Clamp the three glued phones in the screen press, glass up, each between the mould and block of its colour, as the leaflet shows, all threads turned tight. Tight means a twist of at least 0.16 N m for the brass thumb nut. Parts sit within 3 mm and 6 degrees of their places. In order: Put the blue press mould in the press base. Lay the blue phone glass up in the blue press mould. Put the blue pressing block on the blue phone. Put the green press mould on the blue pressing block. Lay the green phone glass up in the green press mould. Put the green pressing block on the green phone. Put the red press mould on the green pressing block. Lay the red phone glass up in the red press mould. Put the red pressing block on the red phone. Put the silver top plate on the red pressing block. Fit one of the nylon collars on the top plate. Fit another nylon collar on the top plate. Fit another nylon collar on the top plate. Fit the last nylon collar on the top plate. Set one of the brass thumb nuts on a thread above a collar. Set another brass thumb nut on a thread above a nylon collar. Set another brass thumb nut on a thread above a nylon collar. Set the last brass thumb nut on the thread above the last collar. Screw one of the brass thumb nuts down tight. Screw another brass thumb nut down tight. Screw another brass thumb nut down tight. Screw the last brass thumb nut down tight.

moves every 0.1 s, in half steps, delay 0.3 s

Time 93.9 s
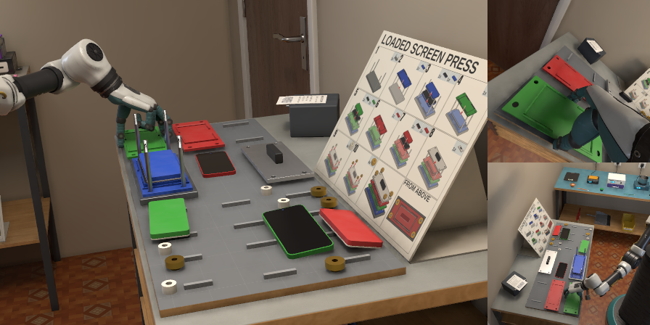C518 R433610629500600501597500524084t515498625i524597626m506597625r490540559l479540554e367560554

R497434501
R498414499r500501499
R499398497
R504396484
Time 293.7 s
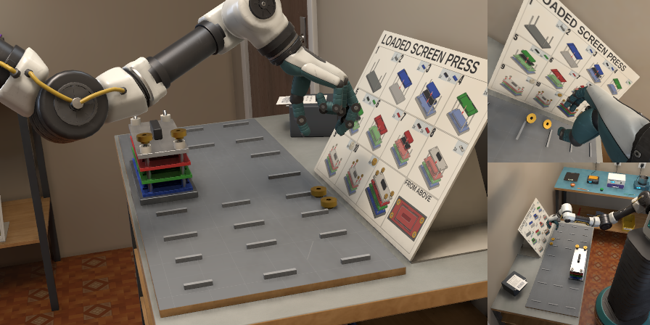C518 R526581523500600500600500506041t515519624i524575626m506574625r490540566l479539560e432555489

R496538500
R496516500
hold
hold
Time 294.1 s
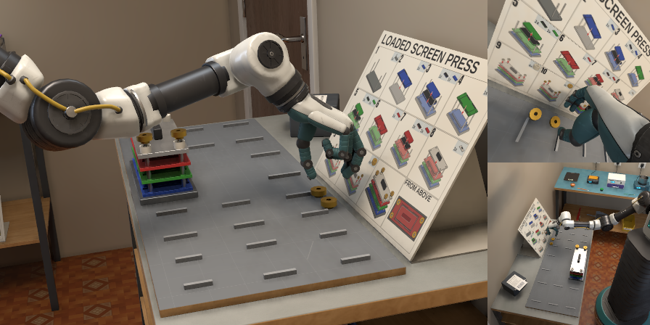C518 R527598522500600500600500506041t515519624i524575626m506574625r490540566l479539560e430558488

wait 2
R496508500
R495520502
R493534501502500501500
R493538501
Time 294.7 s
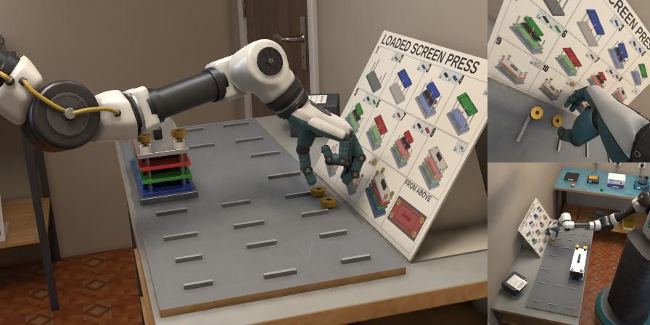C518 R527599523501600500600499506041t515519624i524575626m506574625r490540566l479539560e429558488

R494534500
R496522500
R498508499
hold
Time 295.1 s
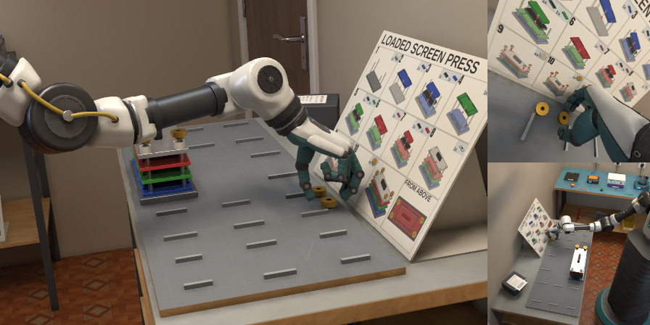C518 R526607523500600500600500506041t515519624i524575626m506574625r490540566l479539560e428559489

Rm500501500
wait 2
Rt500512500i500487500m500488500
hold
Rt500512500i500487500m500488500
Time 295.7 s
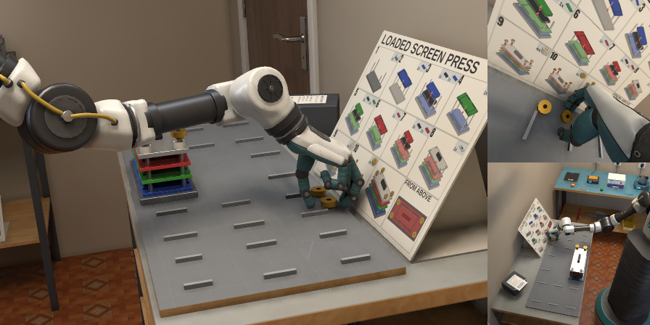C518 R526610523500600500600500506042t515518624i524575626m506575625r490540566l479539560e428559489

Rt500501500
Rt500505498i499497498m500498498l500500499
Rt501513496i498495497m500496497r500500497l500500498
Rt502520494i498494497m500494497l501500497
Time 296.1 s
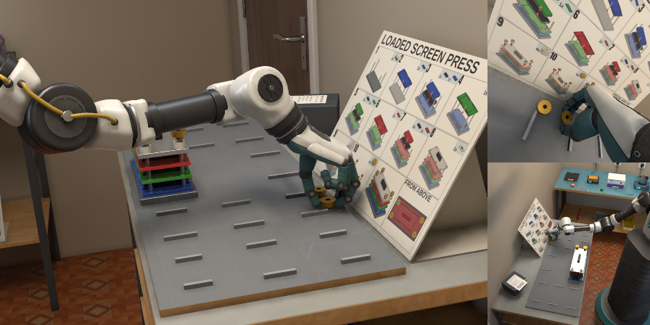C518 R527610523500600500600500506021t515527625i525563626m506564626r490540566l479539560e428559489

Rt502517495i499493498r500500497
Rt502517495i499491498m500492497r500500497l501501497
Rr500500497
Rr500500497l500500498
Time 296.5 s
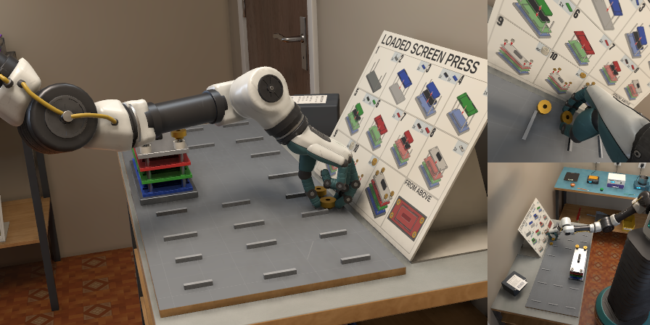C518 R526610523500600500600500506020t515529624i524563625m506564625r490540563l479539557e428559489

Rr500500497l500500498
hold
R497492501r500501498l500501498
R497482501
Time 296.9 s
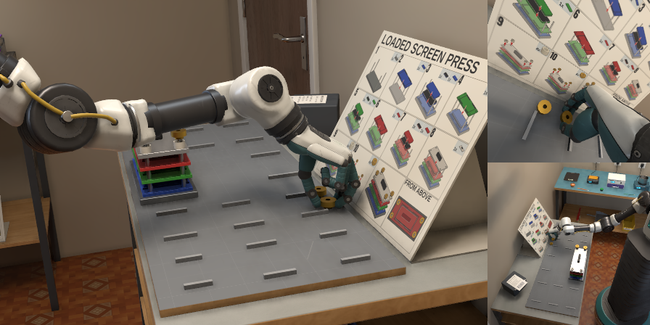C518 R526610523500600500600500506019t515529624i524562626m507564625r490540560l479539554e428559489

R497466501
R496450499r499501499l500501499
R496432499
R497416501
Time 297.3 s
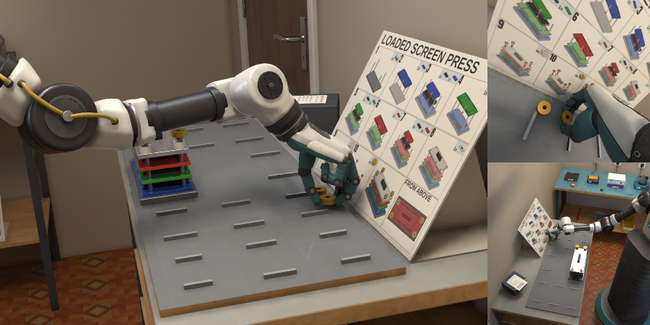C518 R527608523500600500600500506019t515529624i524562626m507564625r490541558l479540552e428559489

R497404501r500501499l500501499
R497400501
R498406499
R497416501
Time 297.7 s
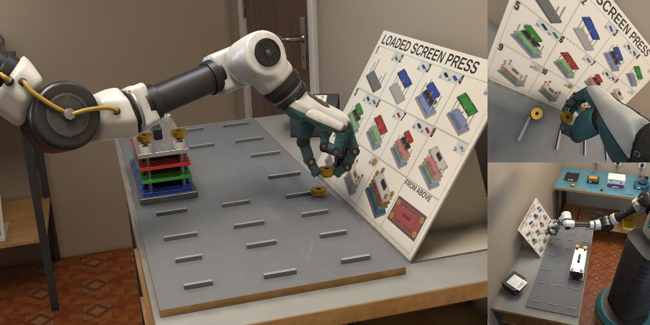C518 R526593523500600501600500506019t515529624i524562626m507564625r490542557l478541551e429558488

R496434500
R496456499
R498476499
R497488501
